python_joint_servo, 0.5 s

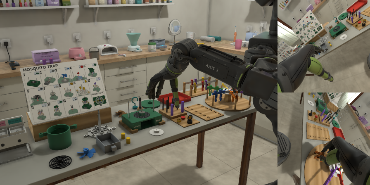R joints 106 124 -129 137 79 -45 -22, 240 -348 119, 0 0 -100, 83 56 0, 2, tips 15 35 124, 16 58 125, 6 45 63, -10 43 56, -22 42 51. L joints 94 117 -77 122 107 -70 -15, 287 452 312, 0 0 -100, -94 35 0, 96, tips 15 12 123, 21 -106 124, 4 -106 125, -13 -107 122, -28 -104 102. Torso joints 441. Base. Camera -143 1211 646, 55 -76 -33, -81 -58 -2
right.servo_j([1.855, 2.167, -2.250, 2.390, 1.371, -0.786, -0.392])
right.gripper.move(0.002)
right.move_thumb(0.015, 0.035, 0.124)
right.move_index(0.016, 0.058, 0.125)
right.move_middle(0.006, 0.045, 0.063)
right.move_ring(-0.010, 0.043, 0.056)
right.move_little(-0.022, 0.042, 0.051)
left.servo_j([1.647, 2.041, -1.343, 2.128, 1.866, -1.215, -0.259])
left.gripper.move(0.096)
left.move_thumb(0.015, 0.012, 0.123)
left.move_index(0.021, -0.106, 0.124)
left.move_middle(0.004, -0.106, 0.125)
left.move_ring(-0.013, -0.107, 0.122)
left.move_little(-0.028, -0.104, 0.102)
torso.move(0.441)
base.move(0.000, 0.000, 0.000)

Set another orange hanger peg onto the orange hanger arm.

right.servo_j([1.858, 2.158, -2.252, 2.386, 1.368, -0.784, -0.384])
right.gripper.move(0.000)
right.move_thumb(0.016, 0.044, 0.121)
right.move_index(0.018, 0.047, 0.121)
right.move_ring(-0.011, 0.043, 0.056)
right.move_little(-0.021, 0.042, 0.051)
